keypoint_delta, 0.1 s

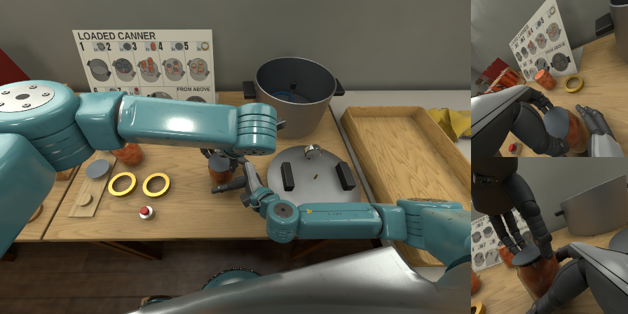R -37 490 280, -84 44 30, 33 0 94, 96, tips 15 -11 123, 24 105 124, 7 106 126. L -40 418 279, 1 100 0, 77 -1 -63, 62, tips 15 -7 125, 24 -85 126, 6 -84 126. Base. Camera 1323, 0 82 57, 100 0 0

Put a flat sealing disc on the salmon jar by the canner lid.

R500500500503500506499500494t500507501i500488501m500492499 L501500500495500503502499497t500498500i500501500m500500501 B500500500
